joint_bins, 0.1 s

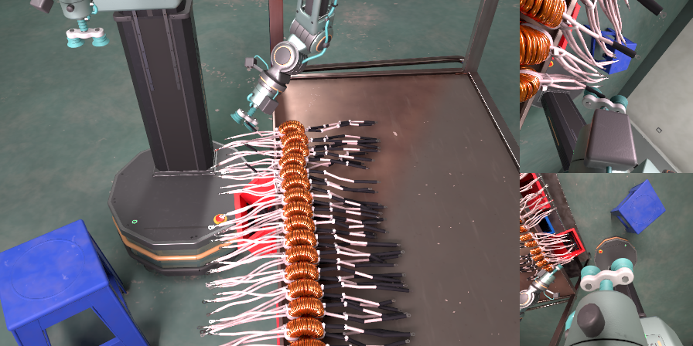R joints 151 -7 41 103 21 -48 24, 459 5 370, 0 0 -100, 0 -100 0, 40. L joints 113 37 -17 127 -43 4 -24, 366 279 84, 30 -60 -74, 32 -67 67, 40. Torso joints 714. Camera 1309 352 847, -71 -3 -70, 0 100 -4

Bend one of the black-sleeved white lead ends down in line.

128 128 128 128 128 128 128 255 129 128 127 129 129 130 128 255 128
